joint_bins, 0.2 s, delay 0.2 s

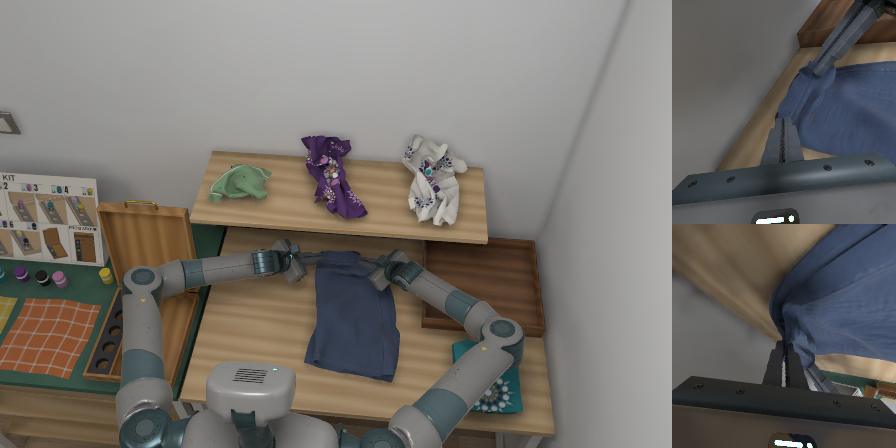R joints 82 44 -101 89 -106 21 0, 800 -162 72, 59 54 -60, -75 64 -17, 6. L joints 84 25 -103 85 51 -26 25, 807 -14 71, 58 -54 -60, -79 -57 -25, 3. Torso joints 640. Base. Camera -360 -208 1637, 64 7 -76, 10 -99 -1

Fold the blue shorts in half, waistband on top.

130 137 128 146 115 133 123 8 131 134 127 147 118 120 124 2 128 128 128 128
